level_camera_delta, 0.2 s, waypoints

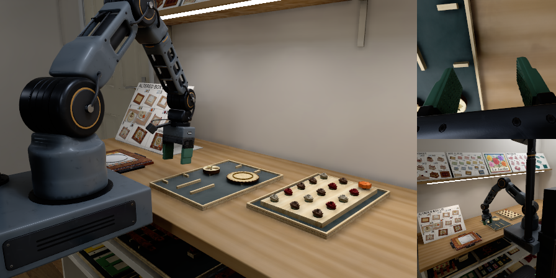R -106 302 1057, -10 99 -11, -75 0 66, 73. Base. Camera 1165, 0 22 97, 100 1 0

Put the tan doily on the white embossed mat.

R552501483500500499500
